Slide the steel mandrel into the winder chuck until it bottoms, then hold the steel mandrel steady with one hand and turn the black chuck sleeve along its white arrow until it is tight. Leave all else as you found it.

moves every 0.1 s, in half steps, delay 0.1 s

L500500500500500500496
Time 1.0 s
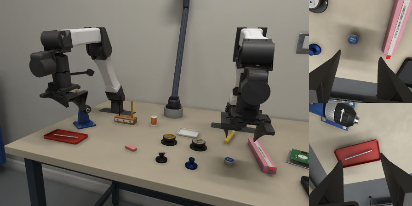C515 R425559437501600501595500469075 L566564390500600502595500468075

R500502500500496500500 L490500506501500503500
R501506498500490500495 L474500516503498508490
R497508496500482500500 L453500530503496515500
R496510495502472501496 L428498544506496523489
R494512495502464501500 L409492555508496529500
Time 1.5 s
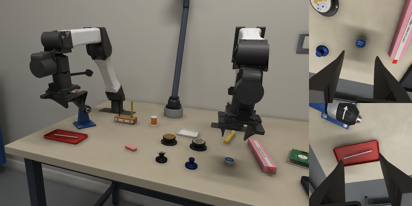C515 R425559436500600500597500477066 L560564393493600504595508470051

R492514494500458500496 L399488561510494534489
R490512493500458500500 L397486566511492535500
R490514493500458500496 L395488570511492535492
R492512494500458500500 L395488570510494534500
R492512494500458500497 L397488571510494534500
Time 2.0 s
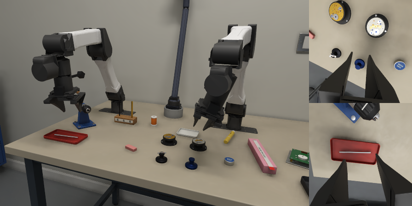C515 R423562435500600500599500511058 L534562408465593511590536477031

R492512494500458500500 L398488569511494535500
R493510492499458502496 L395492566511494535500
R493508492499456502500 L396496564511494535500
R496508491497456501496 L400496568511494535497
R494506490497458501500 L401494571512494533497
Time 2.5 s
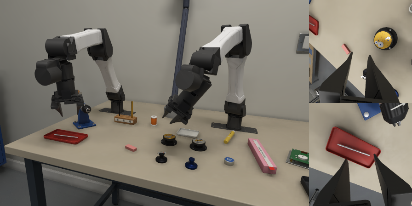C515 R421564433499600500589501545047 L509561424439578515577563486030

R493506492497458501496 L401492571512496533500
R490506493497458501500 L398492569511496535500
R492506494497458501496 L399494570512494533500
R496508491499458502500 L399496570512494533500
R496508491499458502496 L402498569512496533500
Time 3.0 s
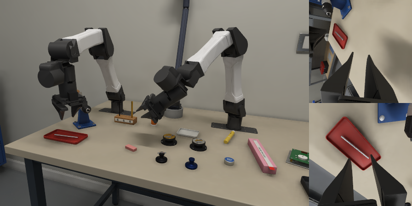C515 R419567431499600498568502574039 L483559440419556517556583496028

R494508490497458501500 L405496568512496533500
R493506492497458501496 L406492566511496530500
R493506492497458501500 L418492555511496528500
R492506494498458499500 L442496543508498520500
R492512494498462499500 L468498528505500512500
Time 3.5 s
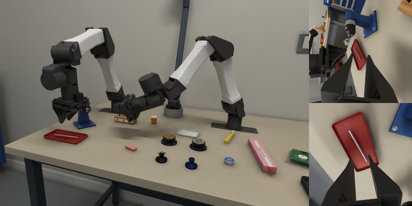C515 R417569429499600497538503593031 L461557454406531517532595505028

R492520494499466502497 L484498514
R495528497499474502500
R498534499500484500500
R500526500
R498512499500498500500
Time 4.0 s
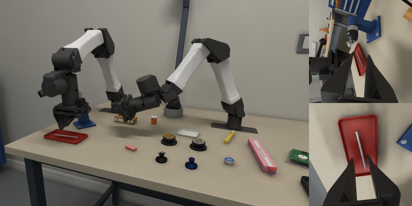C515 R416575428500600497516503599028 L458557456406527518529596506028

hold
hold
R499510502498500499496
R501516503496498498490
R502524505496498498500
R501526507
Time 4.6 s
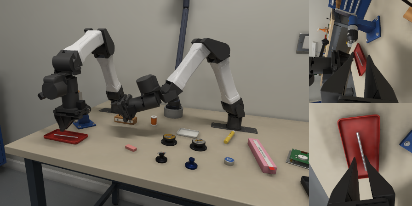C515 R416577428500600496515504599018 L458557456406527518529596506028

R500528504
R499526502498500499496
R498518499
R500514500
R502512501
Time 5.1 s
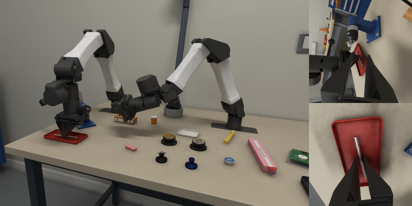C515 R416583429501600494515506599014 L458557456406527518529596506028

hold
hold
R501508503503500499486
hold
hold
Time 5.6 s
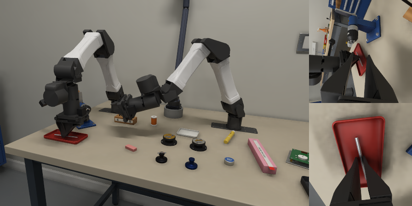C515 R416584428500600494515506599005 L458557456406527518529596506028

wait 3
R500494500500500500500
R500478500498500499500
R507464499498506499500
R519454498496512500500
R531454500496524500500
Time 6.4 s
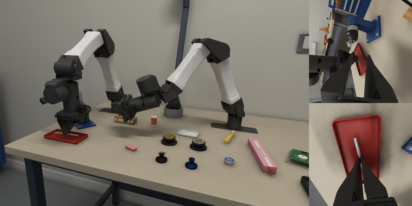C515 R418580429501600495517505598005 L458557456406527518529596506028

R546460503496532498500
R557468502499538497500 L496502498
R558472505499540497500
R557472502499540497500
R555470503499540497500
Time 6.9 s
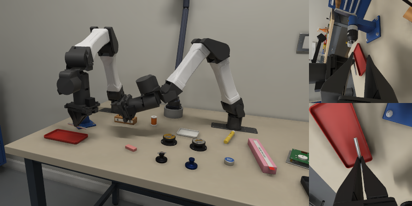C515 R430573430501600494545505589005 L458557456406527518529596506028

R554470505498540499500
R552472508498540499500
R548474511501536498500 L498504504502498505500
R538474513501532498500 L501506507502498510500
R517478520500524500500 L504506511503498517500
